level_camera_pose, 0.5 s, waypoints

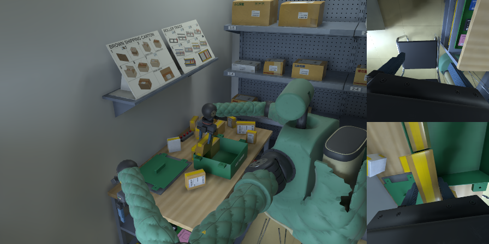R 84 913 1587, -14 99 8, 84 16 -52, 49. L -254 881 955, 0 100 0, 69 0 72, 110. Base. Camera 1103, -2 44 90, 100 5 0
R521728647486599508584516448049 L437720489500600500569500572110 B500500500

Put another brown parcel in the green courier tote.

R520749647486599509584516448037
